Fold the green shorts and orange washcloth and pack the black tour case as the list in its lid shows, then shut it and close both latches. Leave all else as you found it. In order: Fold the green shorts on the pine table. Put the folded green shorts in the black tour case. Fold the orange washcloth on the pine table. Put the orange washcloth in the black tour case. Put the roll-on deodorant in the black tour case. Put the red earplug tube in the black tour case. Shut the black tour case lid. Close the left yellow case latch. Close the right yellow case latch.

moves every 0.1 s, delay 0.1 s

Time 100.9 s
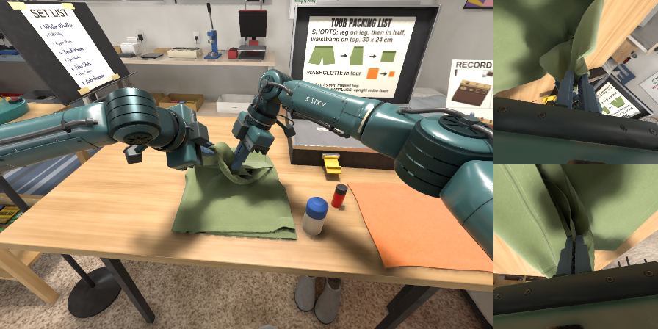C536 R492586361457590492538510408002e562538306 L478568357530567568482434573010e392543295 E505536

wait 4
R502496499501499500500
R505492498503499500500
R508487496505498501500 L499500499
R510484493507497502500 L499501498
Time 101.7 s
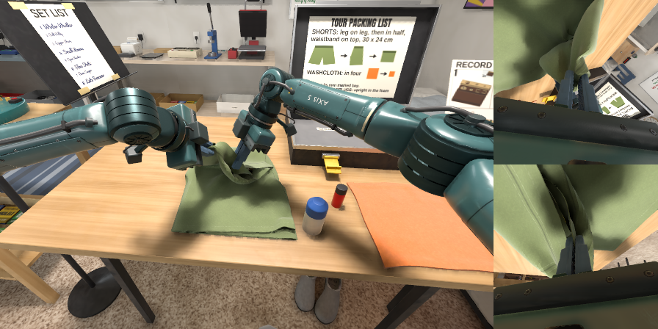C536 R493584361457590493539512409002e564537306 L478568357530567568482434573010e392543295 E505536

R509484492507497502500 L499501497
R508487491507497502500 L499501497e497506497
R506491490508497501500 L498502497e497508498
R506494490509498501500e523491493 L498502496501500500500e498507498
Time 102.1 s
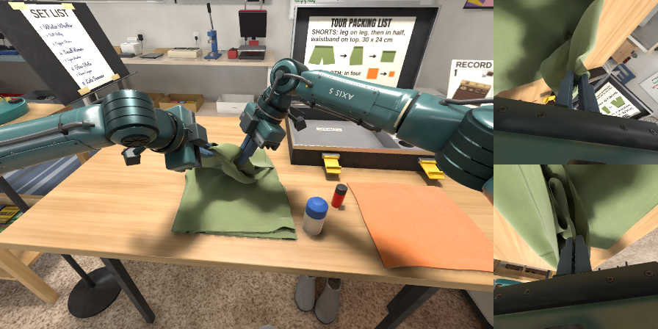C536 R497578358454589501542522412002e575534304 L478568356530567568482434573010e391544295 E505536

R504496488509498501500 L499503495e498509498
R503497485509498500500 L499506493500500500500e497511497
R503499483510498499500 L498510492e499514497
R502498482510498499500 L497510491e499516496
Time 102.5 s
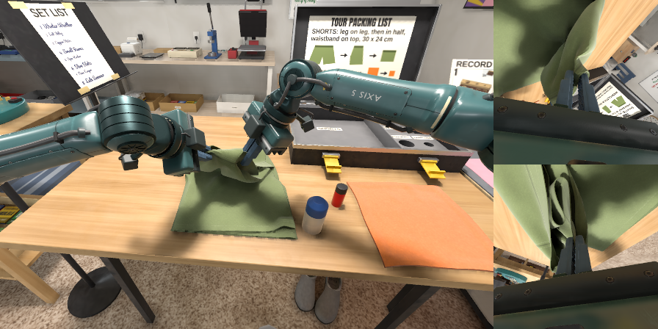C536 R499576352454588511545534418002e584531301 L477570354531566569482433572010e390548294 E505536

R501499481510498500500 L497511491e497517495
R500500482510498500500 L498511491e499515496
R500501483510497499500 L497511492e498514495
R500502484509497498500 L497511493e498513495
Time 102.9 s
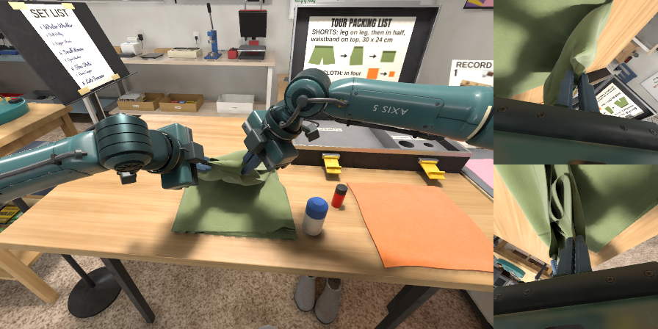C536 R499576344453585523547546425002e591528298 L477574350531566568482433572009e389555292 E505536

R500505485509498497500 L496511494e497514494
R501508486509498496500 L497512494e499513495
R500510486509498497500 L497513494e497513494
R500511486508498497500 L497512494e498513494
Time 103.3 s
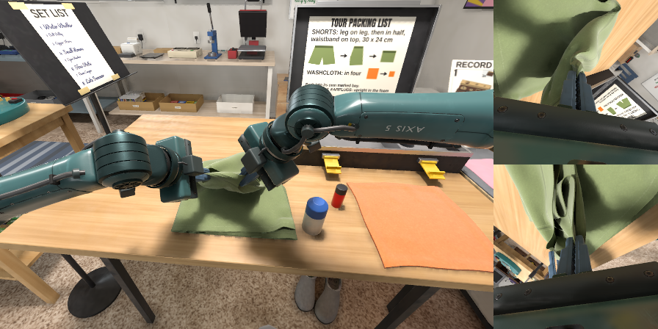C536 R498578338455583534552554434002e593525296 L477579346531566568483433572003e389561290 E505536

R500510489507498497500 L496510496e499510495
R500507492505498498500 L497508498e499505497
L498504500500499500500e499503498
R501501498
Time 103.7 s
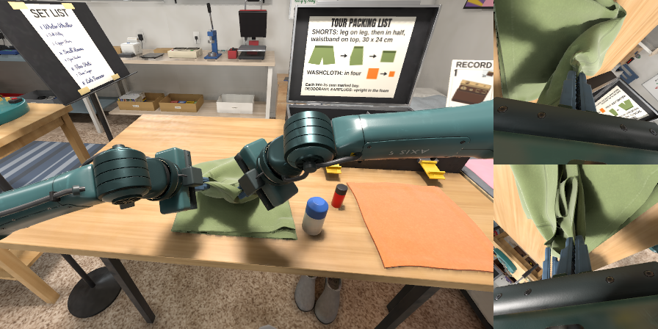C536 R497582333457581541555559441002e593525296 L476583344531566568483433572003e389565288 E505536

hold
hold
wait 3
R501502499 L498503501499499501500
R501505499 L498505500498500501500e500506498
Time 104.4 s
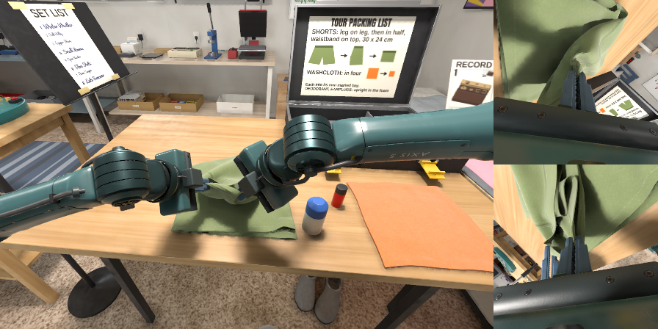C536 R497582333457580541555559442002e593525296 L476583343531566568482434573003e389565288 E505536

R500508498 L498508498497500501500e502509498
R499510497500500499500 L498510497496500501500e502509498
R499511496 L499511496496500501500e502508498
R499511497 L500511496496501501500e503508498
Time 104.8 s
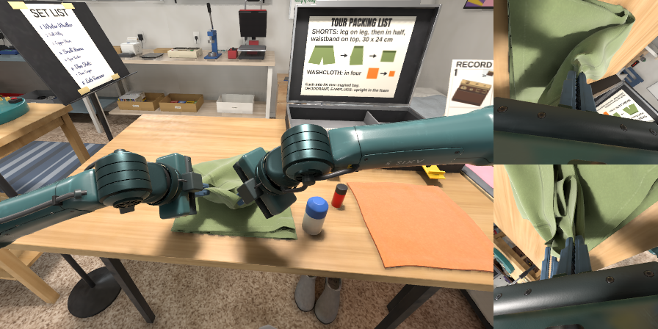C536 R497585332457581541556559442002e593527297 L476587342531570565484437576003e389568287 E505536

R500511497501500500500 L500511497497501501500e502510497
R500512497 L500511497e502511496
R501512497 L500511496e502511495
R501511497 L500511496e502511494
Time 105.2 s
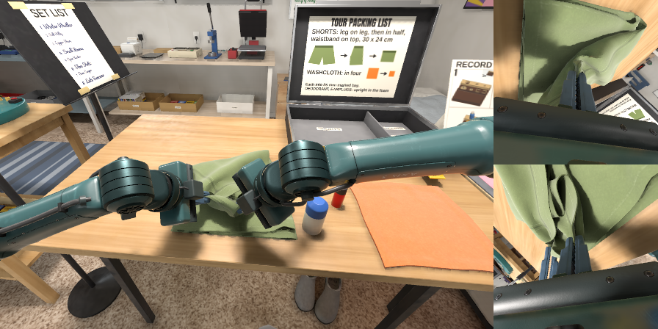C536 R496590330457580542556560442002e592529297 L476591340531572562485440578003e390572286 E505536

R501508498 L500508498e502510495
R501506498 L500505499e503507497
L500503499e502505498
Le501502499
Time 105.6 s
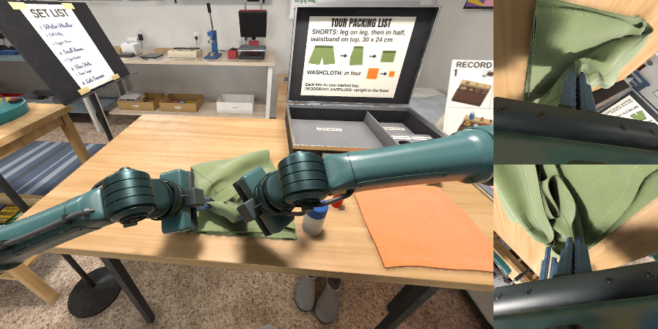C536 R497593329457580542556560442002e592531298 L476595339531572562485440578003e391576284 E505536

R500500500
hold
L500500500500500500508
R501500500
L500500499500500500519e502506498
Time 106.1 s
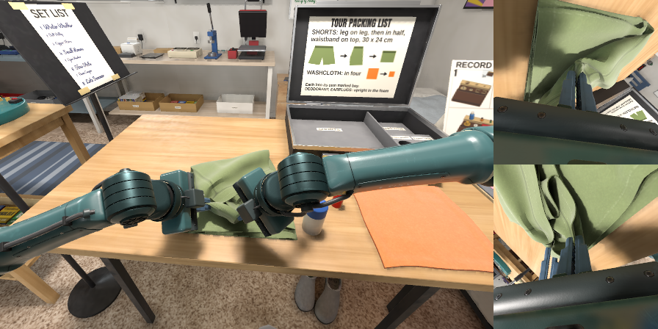C536 R496594329457580542556560442002e592532298 L476595339531572562485439578009e391577283 E505536

L500499499e503508498
L500499498500500500515e503508498
Le503507498
L499497498500500500505e503507497
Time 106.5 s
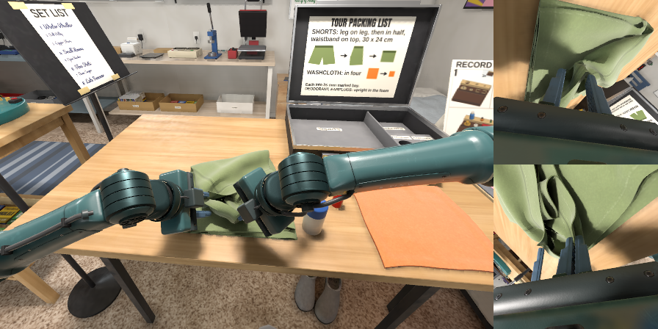C536 R497594329457580542556560442002e592531298 L476594339531572562485439578035e392579283 E505536

L494490494e502507495
L489482490500500500503e499507493
L486478488e495500494
L485477489500500501500
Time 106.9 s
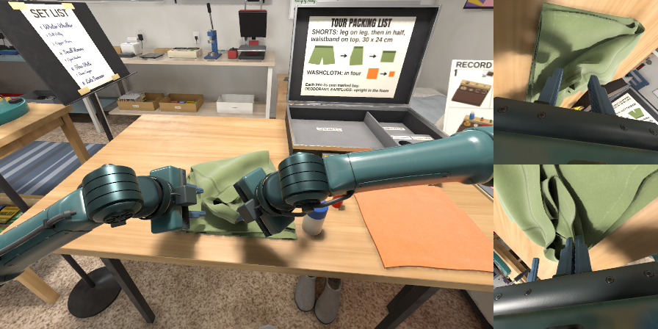C536 R497594329457580542556560442002e592532298 L473589335532572562485440578040e392582280 E505536

L482479495498503507500
L479482501495507514500
L478484505494509517500
L478483505494509517500
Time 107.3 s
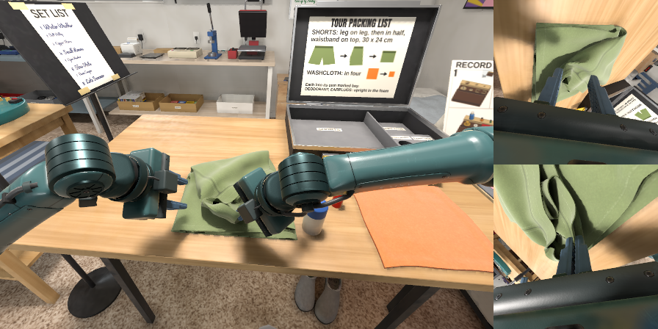C536 R497594329457580542556560442002e592532298 L465580334526579556498442581040e389576282 E505536

L477483504494509517500
L477483504494509517500e498473512
L477483505494508517500e495466510
L477483505495508516500e494466506
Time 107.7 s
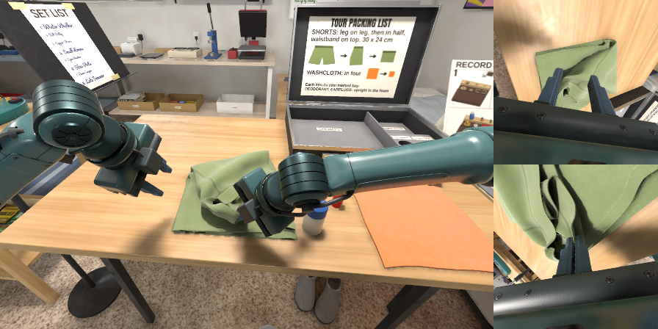C536 R497594329457580542556560442002e592531298 L454572336509589545526454585040e388562289 E505536

L486490502497505510500e497479503
L495497501
L500500500
L500499500500500500500
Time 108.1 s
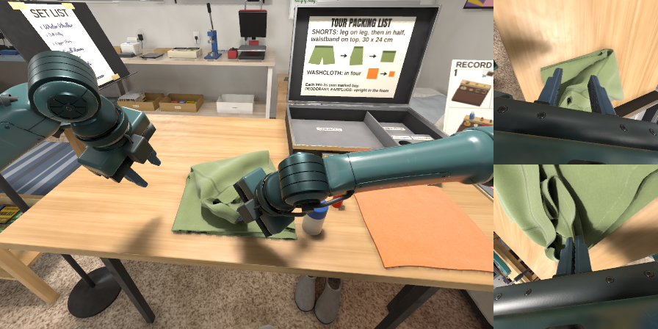C536 R497594329457580542556560442002e592531298 L450569337503591542533459585040e387556290 E505536

R500500500500500500510
R500500500500500500508
R500500499
hold
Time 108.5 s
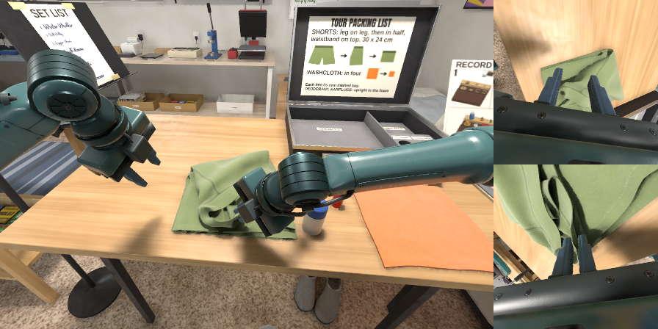C536 R497594329457580542556560442010e592531298 L450569336503591542533459585040e387556290 E505536

R500500500500500500510
R500500500
hold
hold
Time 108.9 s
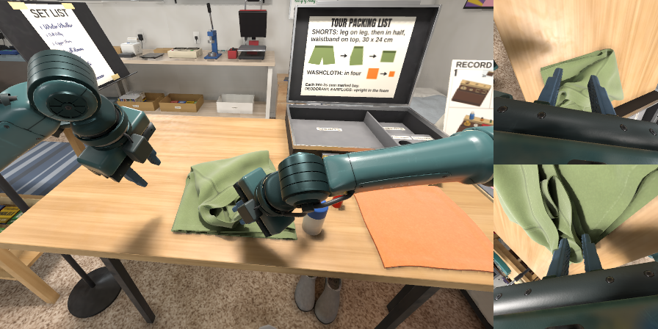C536 R497594329457580542556560442020e592531298 L450569336503591542533459585040e388556290 E505536

R500500500500500500510
R500500499
hold
hold
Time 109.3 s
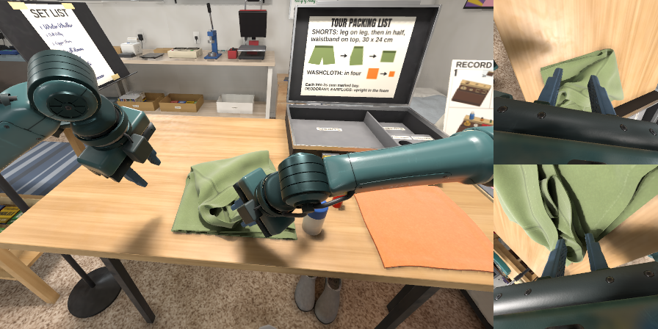C536 R497594329457580541556560442030e592531298 L450569336503591542533459585040e388556290 E505536

R500498499500500500510
R504489496
R508479492500500500511
R509474489
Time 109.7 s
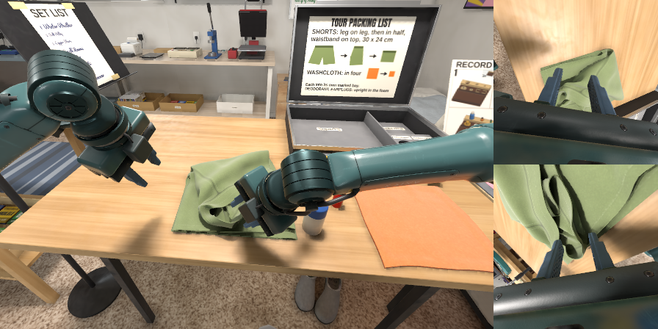C536 R498590328457580542556560442044e593530297 L450569336503591542533459585040e388556290 E505536

R510475490500500500503
R512483492499501498500
R516490493499502496503
R525492492498502493500
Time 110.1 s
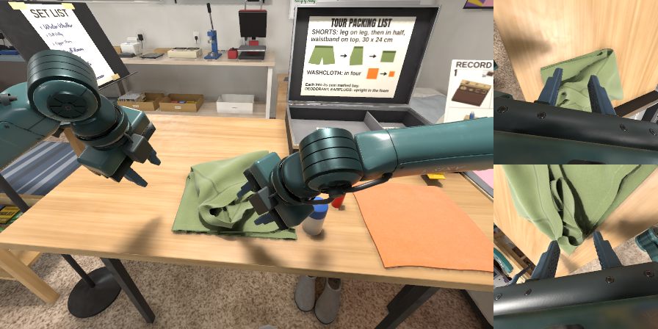C536 R503582324459581542556558441055e598525293 L450569337503591542533459585040e387556290 E505536

R533490490497503491504
R537488489497503490500
R537487488497503490503
R537487489497504489500e515485481
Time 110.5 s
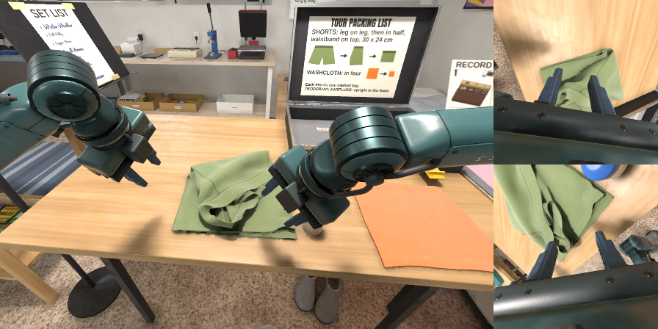C536 R517577320472587540561549437062e605520287 L450569337503591542533459585040e388556290 E505536

R537488489497504489503e514487481
R537488488497503490500e515490479
R538487488497503490504e515492479
R538487489497504489500e514493480
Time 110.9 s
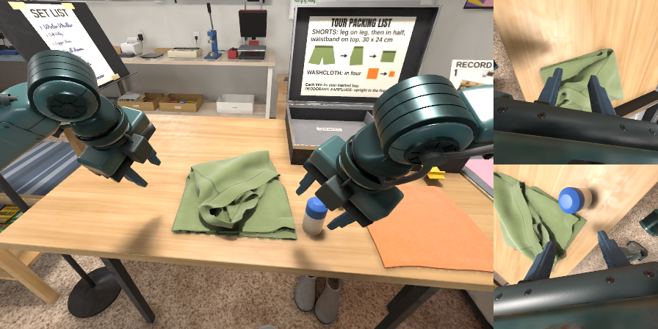C536 R533572315487592538564537432068e612515278 L450569336503591542533459585040e387556290 E505536

R536488489497504490500e512495481
R529491491497503492500
R520493494498502494500
R511496497
